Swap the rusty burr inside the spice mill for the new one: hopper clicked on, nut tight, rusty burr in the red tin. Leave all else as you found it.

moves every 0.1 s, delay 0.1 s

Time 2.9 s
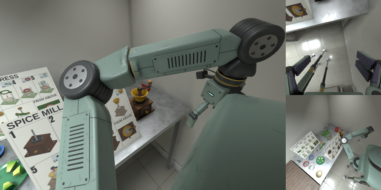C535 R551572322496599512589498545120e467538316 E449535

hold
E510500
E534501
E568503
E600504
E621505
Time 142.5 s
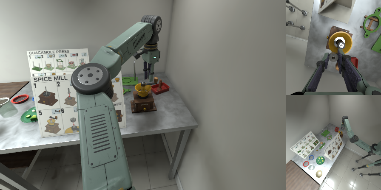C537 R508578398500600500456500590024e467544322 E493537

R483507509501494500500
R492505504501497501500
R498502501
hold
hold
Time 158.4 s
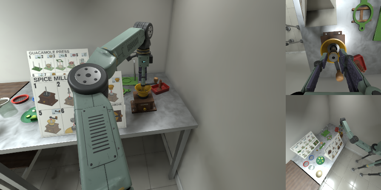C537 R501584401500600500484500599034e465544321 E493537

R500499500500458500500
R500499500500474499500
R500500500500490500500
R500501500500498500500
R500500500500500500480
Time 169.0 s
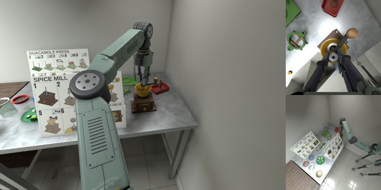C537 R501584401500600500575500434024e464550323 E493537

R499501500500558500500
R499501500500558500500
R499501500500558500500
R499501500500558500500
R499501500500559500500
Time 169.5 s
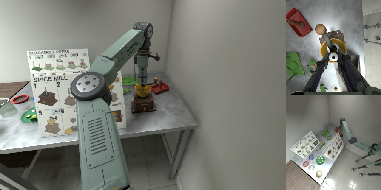C537 R501585401500600500482500402024e464551324 E493537

R499501500500557500500
R499501500500558500500
R499501500500559500500
R500501500500557500500
R500501500500550500500
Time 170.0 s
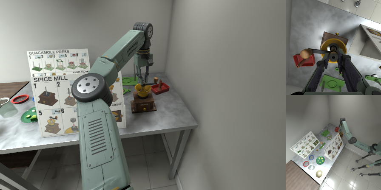C537 R501585401500600500406500467024e464553324 E493537

R500501500500541500500
R499501500500526500500
R499501500500512500500
hold
hold
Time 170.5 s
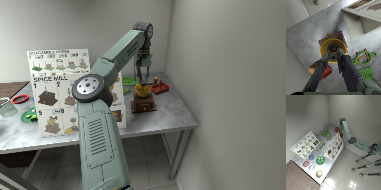C537 R501585401500600500404500527024e464553325 E493537

R500501500500499500510
hold
R500500500500500500500
hold
R500499500500492500500
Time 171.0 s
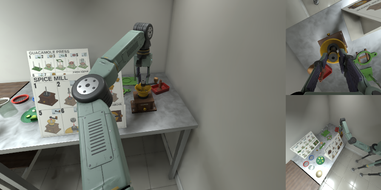C537 R501585401500600500404500527034e464553325 E493537

R500500500500472500500
R500500501500454500500
R500500500500446500500e500501500
R501500500500444500500
R500501500500442500500
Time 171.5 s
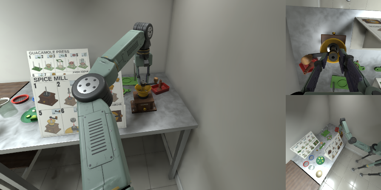C537 R501585401500600500404500472034e464553325 E493537

R500500501500442500500
R500500500500441500500
R500499500500441500500
R499500500500442500500
R499500500500442500500
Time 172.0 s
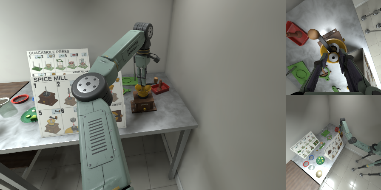C537 R501585401500600500476500403034e464552324 E493537

R500500500500442500500
R500500500500442500500
R500500500500442500500
R500500500500445500500
R500499500500453500500
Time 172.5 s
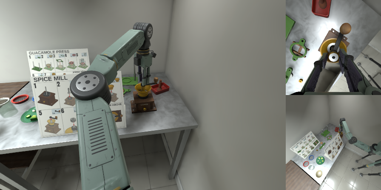C537 R501585401500600500572500430034e464550323 E493537

R499500500500465500500
R500500500500482500500
hold
R500500500500500500500
R500500500500500500480
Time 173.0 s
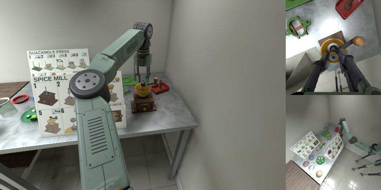C537 R501585401500600500597500474034e464549323 E493537

hold
hold
hold
hold
hold
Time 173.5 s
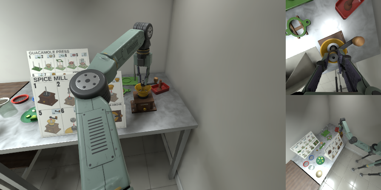C537 R501585401500600500597500474024e464549323 E493537

hold
hold
R499500500500503500500
R499500500500511500500
R499500500500523500500
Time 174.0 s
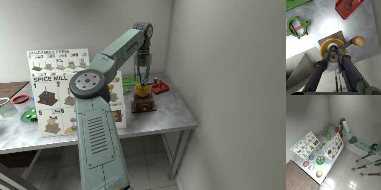C537 R501585401500600500596500473024e464549323 E493537

R500500500500539500500
R500500500500551500500
R500500500500558500500
R499500500500558500500
R499500500500559500500
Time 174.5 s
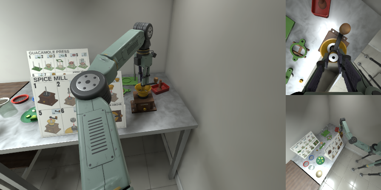C537 R501585401500600500555500416024e464550324 E493537

R500500500500558500500
R500500500500557500500
R500500500500556500500
R499500500500551500500
R499500500500544500500
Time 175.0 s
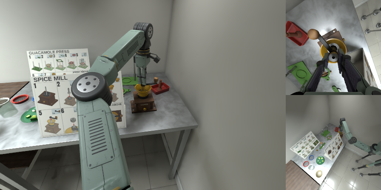C537 R501585401500600500457500410024e464552324 E493537

R499500500500537500500
R500500500500531500500
R500500500500525500500
R500500500500522500500
R499500500500520499500
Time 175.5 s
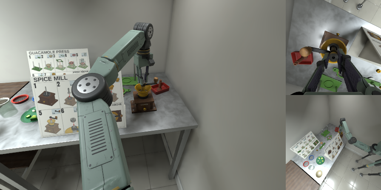C537 R501585401500600500412500453024e464553324 E493537

R499500500500518499500
R500500500500516500500
R500500500500515500500
R500500500500514500500
R499500501500513500500
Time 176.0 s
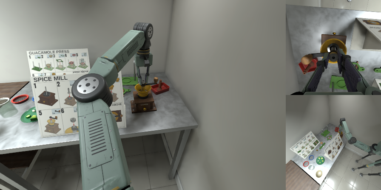C537 R501585401500600500402500482024e464553325 E493537

R499500501500512500500
R500500501500510500500
R500500500500508500500
R500500500501505500500
R499500500501503500500
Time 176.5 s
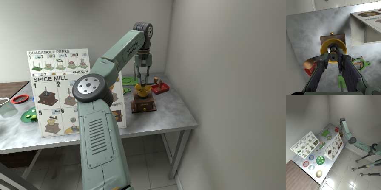C537 R501585401500600499400500500024e464553325 E493537

hold
hold
R500500500500501500518
hold
hold
